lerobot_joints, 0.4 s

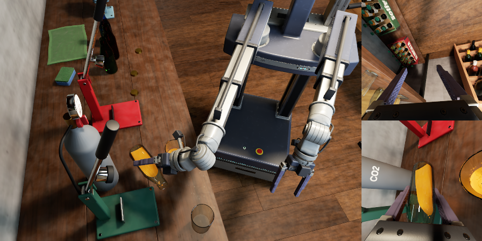R joints 6 180 164 -54 -83 -25, 803 -437 106, 5 -81 -59, -37 53 -76, 60. L joints -10 69 102 0 -60 25, 730 49 40, 49 -9 -87, -20 96 -21, 80. Torso joints 617. Camera 1151 -199 932, -55 -17 -82, -28 96 -1
{"right_j1.pos": 5.7, "right_j2.pos": 180.0, "right_j3.pos": 164.0, "right_j4.pos": -53.7, "right_j5.pos": -82.6, "right_j6.pos": -25.1, "right_grip.pos": 75, "left_j1.pos": -9.9, "left_j2.pos": 68.7, "left_j3.pos": 102.3, "left_j4.pos": 0.3, "left_j5.pos": -60.0, "left_j6.pos": 24.8, "left_grip.pos": 100, "t1.pos": 617.2}

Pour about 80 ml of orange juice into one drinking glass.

{"right_j1.pos": -1.3, "right_j2.pos": 191.9, "right_j3.pos": 176.4, "right_j4.pos": -52.5, "right_j5.pos": -87.3, "right_j6.pos": -24.2, "right_grip.pos": 61, "left_j1.pos": -9.9, "left_j2.pos": 68.7, "left_j3.pos": 102.3, "left_j4.pos": 0.3, "left_j5.pos": -60.0, "left_j6.pos": 24.8, "left_grip.pos": 100, "t1.pos": 617.3}
